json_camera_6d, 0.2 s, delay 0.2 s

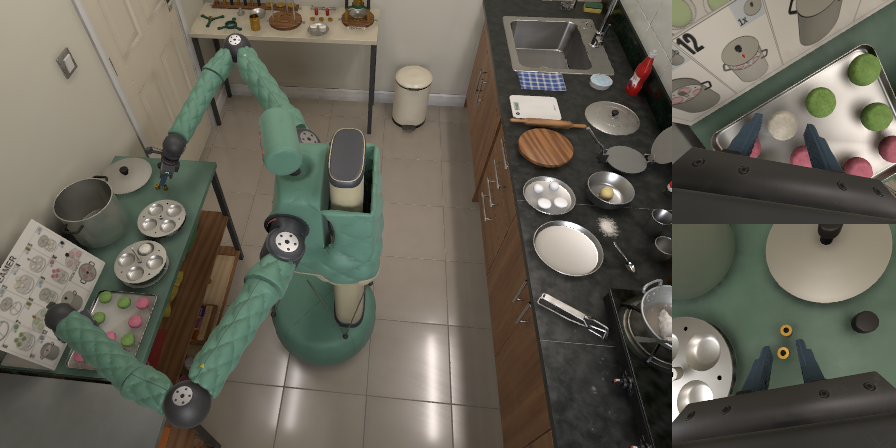R -737 -187 1959, -47 59 65, -17 -79 59, 34. L -847 364 1558, -16 41 90, 76 -53 38, 58. Base. Camera 2274, -2 -60 -80
{"right": {"position": [-0.737, -0.187, 1.959], "rotation": [-0.864, -0.168, -0.474, -0.172, -0.786, 0.593], "gripper": 0.034}, "left": {"position": [-0.847, 0.364, 1.558], "rotation": [-0.627, -0.743, 0.233, 0.763, -0.526, 0.375], "gripper": 0.058}, "base": [0.000, 0.000, 0.000]}

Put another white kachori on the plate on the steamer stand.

{"right": {"position": [-0.737, -0.187, 1.959], "rotation": [-0.864, -0.168, -0.475, -0.172, -0.787, 0.593], "gripper": 0.034}, "left": {"position": [-0.844, 0.380, 1.576], "rotation": [-0.626, -0.746, 0.229, 0.763, -0.524, 0.379], "gripper": 0.051}, "base": [0.000, 0.000, 0.000]}
